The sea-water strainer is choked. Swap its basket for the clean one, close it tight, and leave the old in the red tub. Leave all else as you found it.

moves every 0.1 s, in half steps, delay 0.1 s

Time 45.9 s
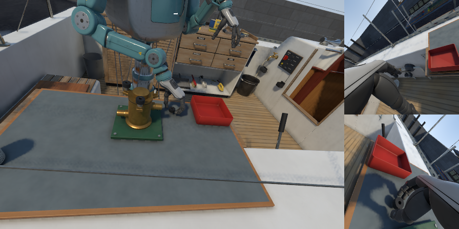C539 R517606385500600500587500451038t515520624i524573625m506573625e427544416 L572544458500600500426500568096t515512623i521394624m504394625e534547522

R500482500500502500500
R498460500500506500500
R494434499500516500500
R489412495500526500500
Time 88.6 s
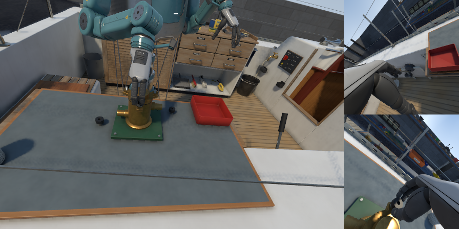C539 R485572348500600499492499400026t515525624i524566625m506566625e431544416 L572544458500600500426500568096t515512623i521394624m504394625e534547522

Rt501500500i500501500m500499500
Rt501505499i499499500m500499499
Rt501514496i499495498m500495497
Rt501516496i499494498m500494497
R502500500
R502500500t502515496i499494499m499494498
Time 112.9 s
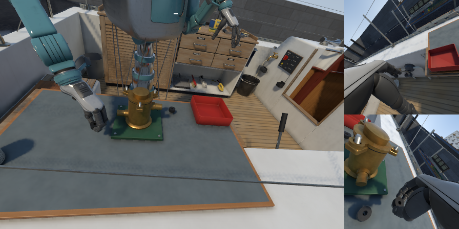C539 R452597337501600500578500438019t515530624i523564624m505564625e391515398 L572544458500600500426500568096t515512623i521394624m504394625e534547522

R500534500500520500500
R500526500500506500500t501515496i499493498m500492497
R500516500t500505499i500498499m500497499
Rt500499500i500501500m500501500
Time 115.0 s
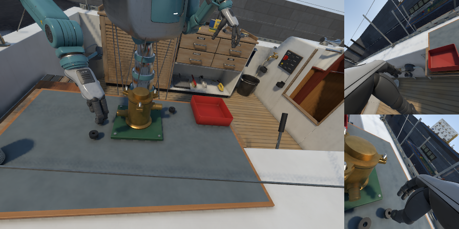C539 R456584340500600500566500425038t515520624i523573625m506573625e389518406 L572544458500600500426500568096t515512623i521394624m504394625e534547522

R573432555500510500500t500486500i500514500m500514500
R584448562500510500500t501487500i500513500m500513500
R587462566500508500500
R576472559500508500500m500503500
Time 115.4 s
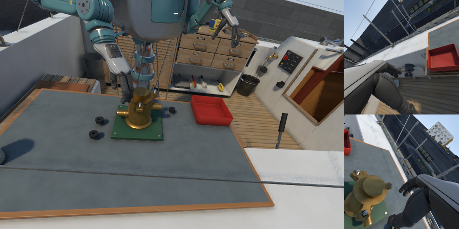C539 R472570352500600499561500421066t515506624i524588626m506588625e393523408 L572544458500600500426500568096t515512623i521394624m504394625e534547522

R563478549502506500500
R542490533
R525502519
R511506509500500500500
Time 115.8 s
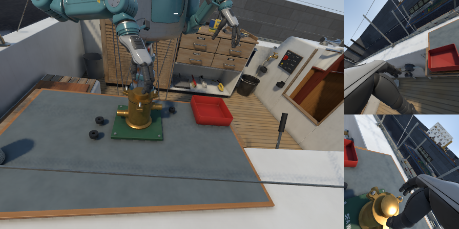C539 R483567362500600500558500419070t515504624i524589626m506589625e402531409 L572544458500600500426500568096t515512623i521394624m504394625e534547522

hold
hold
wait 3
R498500500
hold
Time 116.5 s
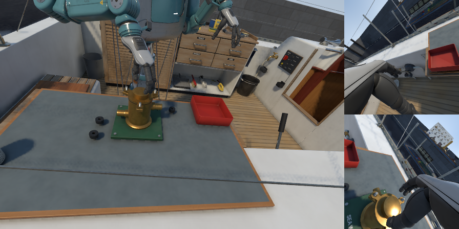C539 R484567362500600500558500419070t515504624i524589626m506589625e404532409 L572544458500600500426500568096t515512623i521394624m504394625e534547522

hold
hold
R500514500
R500526500
R500530500
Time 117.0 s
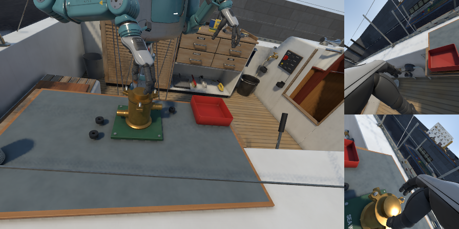C539 R484568362500600500558500419070t515504624i524589626m506589625e403532410 L572544458500600500426500568096t515512623i521394624m504394625e534547522

R500526500
R500522500
R500518500
R500512500
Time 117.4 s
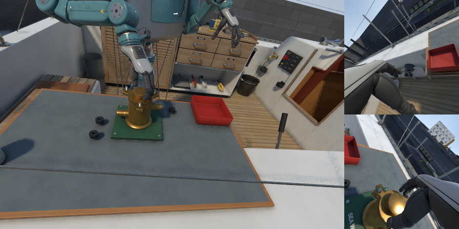C539 R484574362500600500558500419070t515504624i524589626m506589625e404533412 L572544458500600500426500568096t515512623i521394624m504394625e534547522

hold
hold
Rt500505500i500498500m500497500
Rt500511500i500492500m500492500
Rt500514500i500489500m500488500
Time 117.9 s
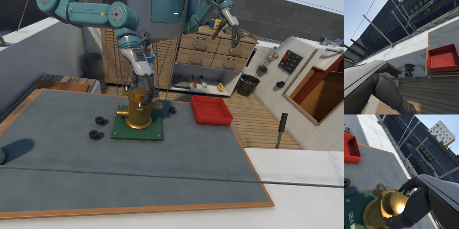C539 R484576362500600500558500419069t516505624i524589626m506589625e404533412 L572544458500600500426500568096t515512623i521394624m504394625e534547522

Rt500513500i500489500m500488500
Rt500499500i500497500m500497500
R500500500t500513498i500496499m500496498
Rt502528494i499489498m500489496
Rt503539489i498483497m499484495
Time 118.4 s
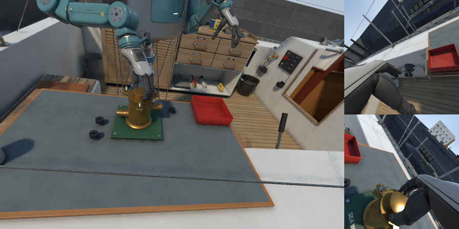C539 R484576362500600500558500419050t515515624i524580625m506579625e404533412 L572544458500600500426500568096t515512623i521394624m504394625e534547522

Rt503537489
Rt503539488i498479496m500480495
hold
hold
hold
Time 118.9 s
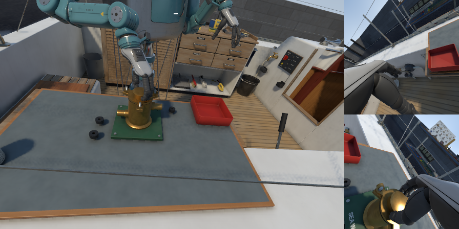C539 R484576362500600500558500419047t515516624i524579625m507579625e404533412 L572544458500600500426500568096t515512623i521394624m504394625e534547522

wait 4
R502498500
hold
hold
R500486502
R500474502
R500466500
